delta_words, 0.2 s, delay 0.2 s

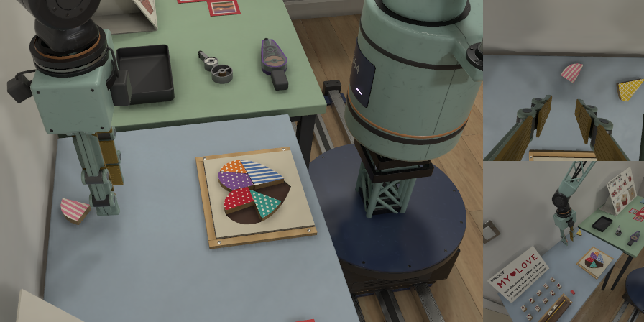R -199 639 573, 2 100 0, -5 0 100, 50. Base. Camera 1511, 0 71 70, 100 -1 0

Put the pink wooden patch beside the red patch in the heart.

R left 46 down 17 near 1 cw 19 tipleft 1 B500500500
